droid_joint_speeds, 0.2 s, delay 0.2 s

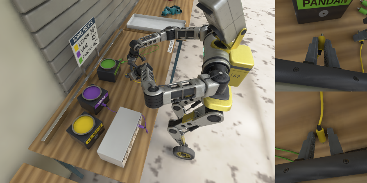R joints 72 16 -77 66 -115 85 -129, 563 -83 836, 13 -1 -99, 4 100 -1, 27. L joints 87 34 -107 106 -146 52 76, 546 59 888, 68 -26 -68, -36 -93 -1, 14. Torso joints 382. Base. Camera 258 795 1662, 18 -61 -77, -96 -28 0

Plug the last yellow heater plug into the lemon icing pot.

[0.00, 0.00, 0.00, 0.00, 0.00, 0.00, 0.00, 0.76, 0.00, 0.00, 0.00, 0.00, 0.00, 0.00, 0.00, 1.00, 0.000, 0.000, 0.000, 0.00]
